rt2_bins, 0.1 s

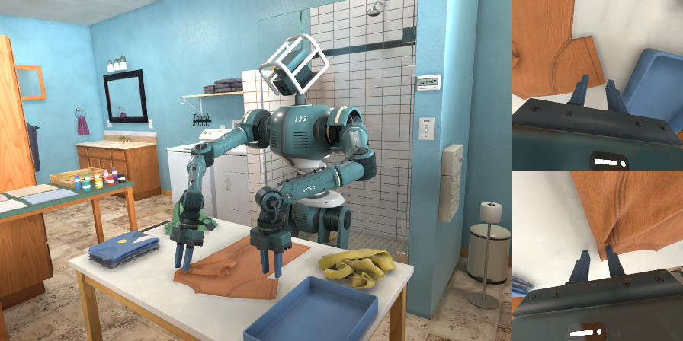R 638 -82 869, 34 1 -94, -1 100 1, 30. L 564 226 907, 1 0 -100, 0 100 0, 32. Base. Camera 1278 776 1382, -76 -62 -20, -63 78 -5

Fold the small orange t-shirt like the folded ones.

0 127 127 131 128 128 128 186 128 128 128 128 128 128 180 128 128 128
